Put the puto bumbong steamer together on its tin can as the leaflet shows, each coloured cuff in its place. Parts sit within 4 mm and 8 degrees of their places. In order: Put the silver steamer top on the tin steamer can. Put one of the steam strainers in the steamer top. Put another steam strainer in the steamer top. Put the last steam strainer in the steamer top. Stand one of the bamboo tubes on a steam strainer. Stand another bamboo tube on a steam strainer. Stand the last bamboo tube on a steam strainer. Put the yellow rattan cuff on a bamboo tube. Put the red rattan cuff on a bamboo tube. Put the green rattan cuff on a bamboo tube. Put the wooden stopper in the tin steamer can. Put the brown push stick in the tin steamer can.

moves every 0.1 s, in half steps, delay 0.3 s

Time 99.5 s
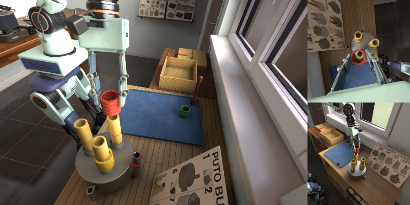C541 R472565326499597475400500506050e437477420

R499532502
R500530503
R500536500
R500550500
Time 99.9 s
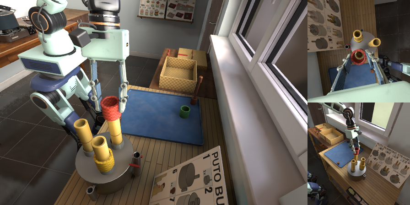C541 R472571326498597475400500506050e438478420

R498566499
R500572500
R500572500
R501568498
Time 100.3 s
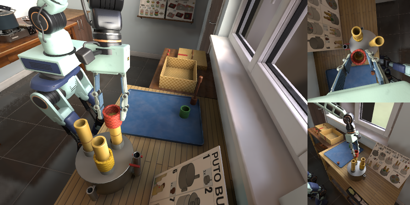C541 R472581327498597475400500506050e440480419

R500562500
R500546500
R500528500
R500512500
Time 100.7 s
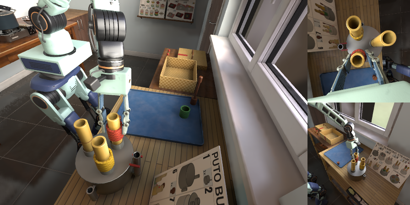C541 R472596326498597474400500506050e445485416

hold
hold
R499504502503500500514
hold
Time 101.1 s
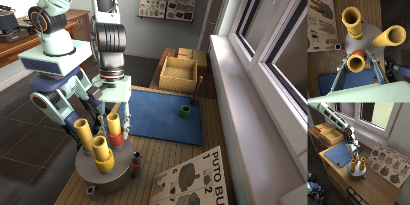C541 R472601326498597474400500506050e447487414

R499504502500500500500
hold
hold
hold
R500484500
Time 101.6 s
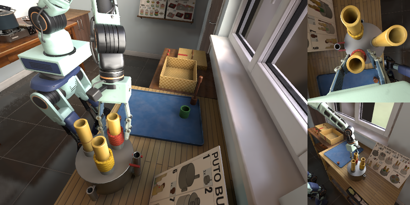C541 R472602326498597475400500506064e447488413

R502456501e493488515
R502426501
R502404501
R508394506500498500500
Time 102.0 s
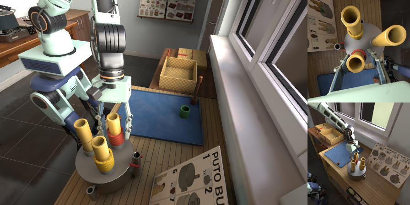C541 R472601326498597475400500506064e446487414

R518396516502494501500
R537418534502486501500
R558452552502478501500
R571482562502470501500
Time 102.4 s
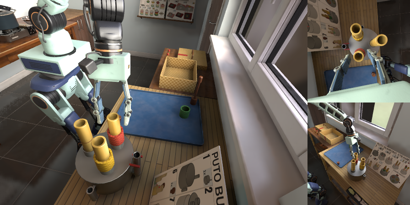C541 R473581327499597474400501505064e441480419

R573510566502464501500
R569528561502462501503
R565538557502462501500
R563542556503462500500
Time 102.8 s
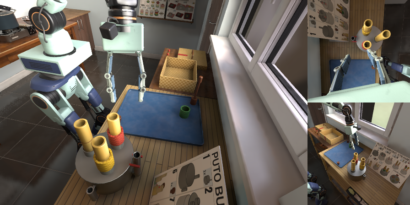C541 R484569337503597475401500489064e438476425

R558544552501462498500
R556544552501462498500
R556544552503462500500
R555542550503462500500
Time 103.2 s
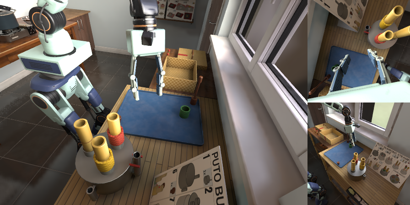C541 R499577349508597478408499461067e440478427

R554542548502462501500
R557542551500462500500e526524502
R558544552501462498500
R560546553501462498500
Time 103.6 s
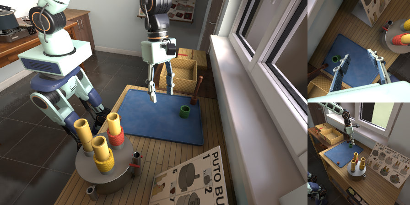C541 R511586360514597483423500436067e443481427

R560548553502462501500
R562550557502464501500
R568556562501464498500
R568558562501468498500
